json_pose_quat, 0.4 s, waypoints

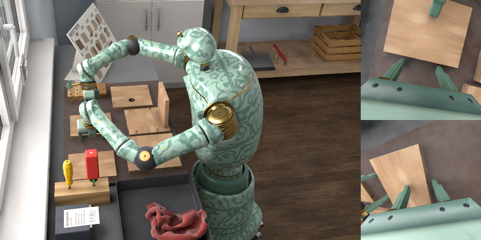R 617 -144 43, 1 32 -95, 3 -95 -32, 56. L 613 11 35, 1 -37 -93, -100 -3 0, 80. Base. Camera 585 1482 1215, -19 -78 -59, -98 19 6
{"right": {"position": [0.617, -0.144, 0.043], "rotation": [0.163, -0.987, -0.012, -0.006], "gripper": 0.056}, "left": {"position": [0.613, 0.011, 0.035], "rotation": [0.132, 0.706, -0.682, 0.138], "gripper": 0.080}, "base": [0.000, 0.000, 0.000]}

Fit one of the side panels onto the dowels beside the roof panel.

{"right": {"position": [0.616, -0.138, 0.044], "rotation": [0.162, -0.987, -0.012, -0.005]}, "left": {"position": [0.613, 0.005, 0.035], "rotation": [0.133, 0.700, -0.688, 0.137]}}
